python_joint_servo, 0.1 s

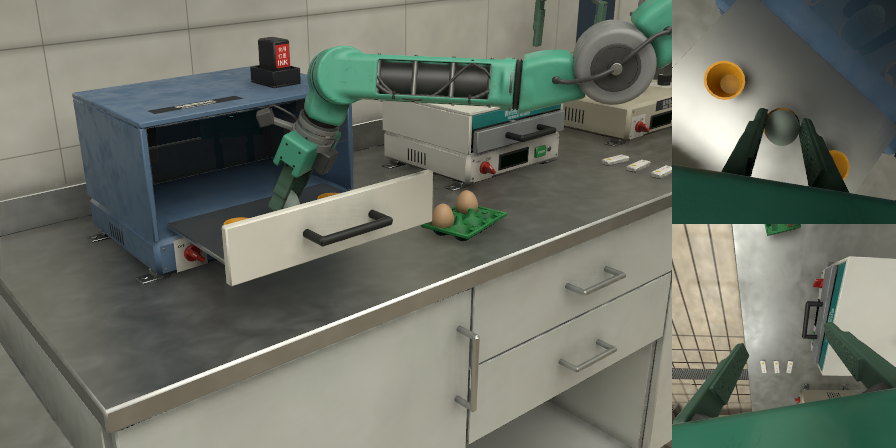R joints -26 -3 83 31 129 138 -132, 473 8 309, 2 4 -100, 96 29 4, 104. L joints 40 16 24 52 165 77 -37, 525 637 114, 41 20 -89, 44 -90 0, 41. Torso joints 490. Camera -483 1261 543, 75 -55 -37, -60 -80 -3
right.servo_j([-0.462, -0.061, 1.440, 0.543, 2.259, 2.404, -2.308])
right.gripper.move(0.104)
left.servo_j([0.690, 0.274, 0.418, 0.910, 2.876, 1.352, -0.639])
left.gripper.move(0.041)
torso.move(0.490)

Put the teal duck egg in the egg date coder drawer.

left.servo_j([0.690, 0.277, 0.414, 0.905, 2.879, 1.346, -0.637])
left.gripper.move(0.057)
